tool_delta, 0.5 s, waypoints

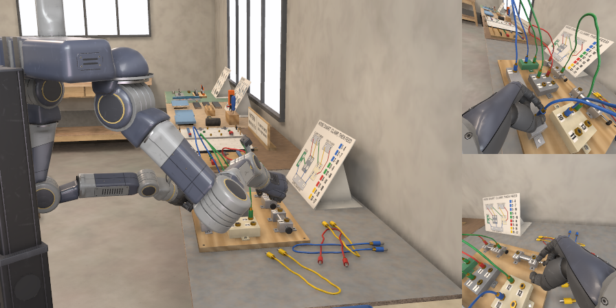R 106 491 1464, -18 68 71, 97 0 24, 14, tips 15 26 125, 15 67 125, 7 44 75, -9 40 66, -22 39 59. L -82 587 1586, 79 61 -8, -7 -4 -100, 1, tips 13 -35 124, 18 -58 125, 7 -45 63, -10 -43 56, -22 -42 51. Base. Camera 1524, 0 25 97, 100 1 0

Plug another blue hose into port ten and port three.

R500499500500500500499t500499500i499501500m500500500r500500499l500500500 L488500507500499500499t505465483i504532483m500500500r500500500l501502501 B500500500
